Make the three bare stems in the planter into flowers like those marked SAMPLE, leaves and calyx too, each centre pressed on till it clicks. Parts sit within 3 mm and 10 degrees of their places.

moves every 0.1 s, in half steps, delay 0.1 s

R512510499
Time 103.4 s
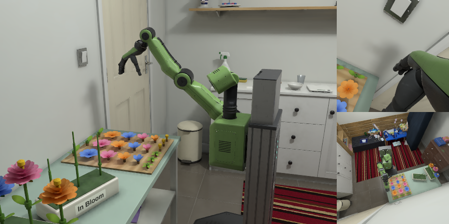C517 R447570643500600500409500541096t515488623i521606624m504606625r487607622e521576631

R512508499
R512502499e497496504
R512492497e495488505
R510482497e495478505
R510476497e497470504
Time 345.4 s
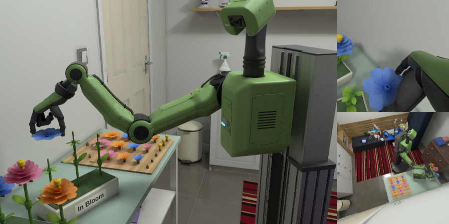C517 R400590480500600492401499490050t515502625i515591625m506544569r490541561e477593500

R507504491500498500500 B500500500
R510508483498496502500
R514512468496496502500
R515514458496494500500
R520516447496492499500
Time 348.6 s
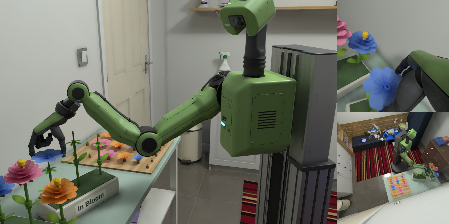C517 R403604466501599487402499481050t515502624i515591625m506544569r490541561e483603493

R505502495
R505502495
hold
hold
R506510497t501505501i500495501m500500499
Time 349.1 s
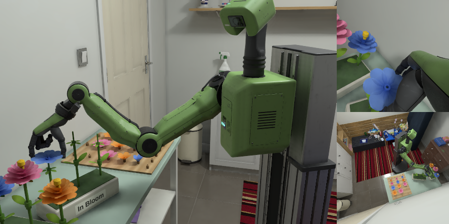C517 R403604466501599487402499481050t515502624i515591625m506544569r490541561e483603493

R506520497500498502500r500500499
R505528495502498502500i500494500m500500499
R505528495502496502500t501506500i500494500m500500499
R505526495m500500499r500500499
R506524497502498500500t500505500i500497500
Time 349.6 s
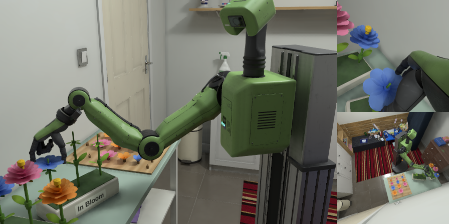C517 R403610466500599488402498479050t516503625i515591625m506544567r490541560e485607494

R506514497t500501500i500499500
Rt500499500i500501500m500500501r500500501
Rt500497500i500502500
Rt500496500i500503500
Rt500495500i500504500
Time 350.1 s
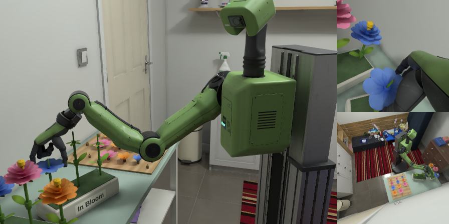C517 R404612466501599489402498478053t516500624i515593625m506544568r490541560e486608494

Rt499495500i500507500m500500503r500499503
Rt499496500m500500505r500499504
Rt500497500r500499504
Rm500500503r500500503
Rm500500502
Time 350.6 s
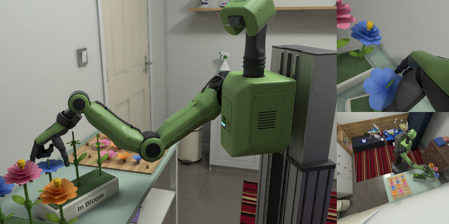C517 R404612466501599489402498478064t515493624i515600625m506544573r490540565e486608494

R505492495
R505482495
R505472495
R506466497
R506458497
R506448497
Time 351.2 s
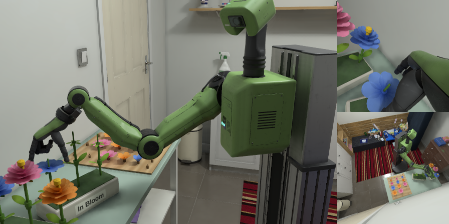C517 R404607466501599489402498478064t515493624i515600625m506544574r490540566e484605493

R506436497500502500500
R505428495
R505428495
R505438495500502502500
R506454497
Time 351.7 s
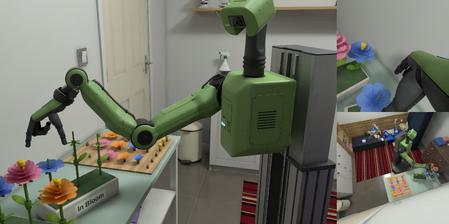C517 R403589466501599489402498479064t515493624i515600625m506544574r490540566e478592492

R506470497
R506486497
hold
hold
hold
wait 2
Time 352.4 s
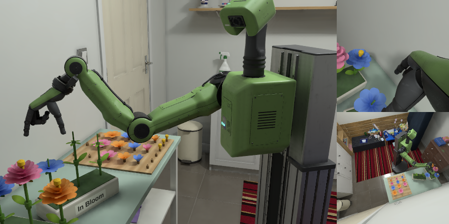C517 R403583466500599489402498480064t515493624i515600625m506544574r490540566e477589492

R507502495
hold
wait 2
B496500495
B484500482
B471501467
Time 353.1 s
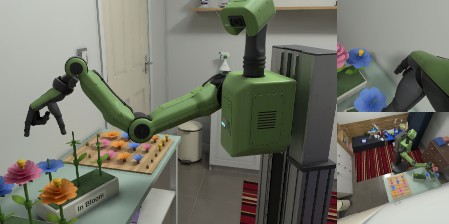C517 R405584468500599489402498481064t515493624i515600625m506544574r490540566e480589494

R514494502 B466501460
B475501471
B490500487
B505500489
B518500476
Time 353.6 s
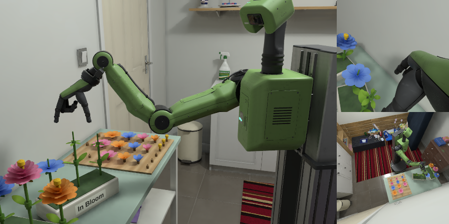C517 R415583490499599488400497490064t515493624i515600625m506544574r490540566e491589505

B528499457
R519492494 B535498441
R514496516498502500500 B540498431
B543497428
B543497428
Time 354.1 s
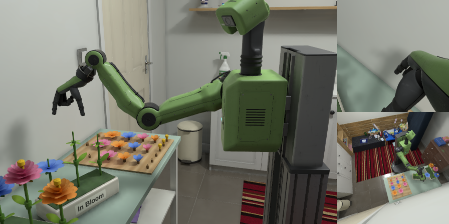C517 R404583520497599489400498509064t515493624i515600625m506544574r490540566e483589520

B539498433
B533498443
B526499455
B517499471
R503500490
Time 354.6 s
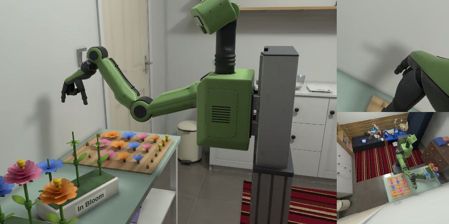C517 R398584559495599490405498530064t515493624i515600625m506544574r490540566e475589545

R504498487
hold
hold
hold
hold
